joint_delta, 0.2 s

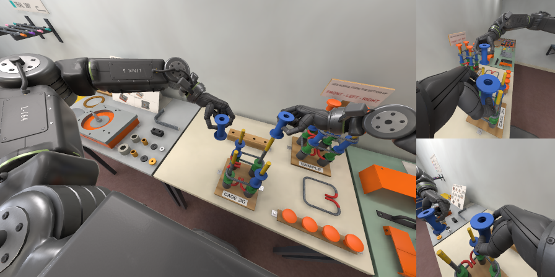R joints 101 56 -101 113 120 -30 32, 472 -49 344, -34 68 -65, 89 45 1, 10, tips 16 22 91, 15 53 92, 6 37 54, -9 35 48, -18 35 43. L joints 111 62 -112 115 -36 48 174, 401 106 334, -52 -44 -73, -64 77 0, 10, tips 14 -22 91, 15 -53 92, 5 -37 54, -8 -35 48, -19 -35 43. Torso joints 797. Base. Camera 121 30 642, 58 25 -77, 40 -92 0

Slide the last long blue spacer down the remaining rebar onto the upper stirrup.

R496497502494504498495490t499502499i501494497m500500500r500500500l500500500 L497496501493503502497490t499498499i501505499m500500500r500501501l500500500 B500500500
